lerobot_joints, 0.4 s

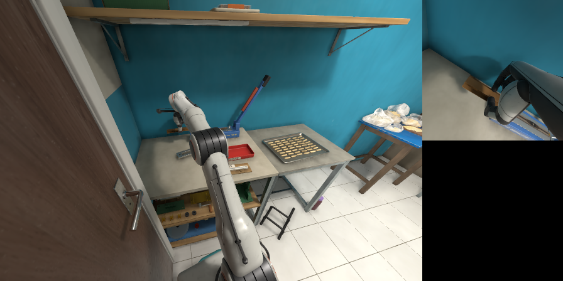R joints 1 42 53 -24 56 0, 878 -17 903, 0 -1 -100, 98 -21 0, 8, tips 25 45 154, 26 83 156, 9 64 89, -14 61 80, -31 59 72. Torso joints 341. Camera 23 121 1423, 74 -32 -59, -40 -92 0
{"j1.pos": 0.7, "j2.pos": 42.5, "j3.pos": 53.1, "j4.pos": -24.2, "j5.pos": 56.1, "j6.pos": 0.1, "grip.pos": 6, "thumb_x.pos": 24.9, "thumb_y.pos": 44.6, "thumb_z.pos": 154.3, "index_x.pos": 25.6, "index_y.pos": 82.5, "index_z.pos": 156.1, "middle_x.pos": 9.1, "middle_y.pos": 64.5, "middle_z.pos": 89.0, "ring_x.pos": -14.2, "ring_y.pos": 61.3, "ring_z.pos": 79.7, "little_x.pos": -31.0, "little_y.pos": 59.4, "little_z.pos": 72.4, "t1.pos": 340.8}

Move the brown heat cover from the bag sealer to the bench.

{"j1.pos": -3.6, "j2.pos": 45.8, "j3.pos": 57.0, "j4.pos": -26.8, "j5.pos": 48.5, "j6.pos": 10.2, "grip.pos": 0, "thumb_x.pos": 26.4, "thumb_y.pos": 57.2, "thumb_z.pos": 149.2, "index_x.pos": 27.6, "index_y.pos": 71.8, "index_z.pos": 150.7, "middle_x.pos": 9.2, "middle_y.pos": 63.7, "middle_z.pos": 89.7, "ring_x.pos": -14.4, "ring_y.pos": 61.8, "ring_z.pos": 79.3, "little_x.pos": -30.4, "little_y.pos": 59.4, "little_z.pos": 72.4, "t1.pos": 340.8}
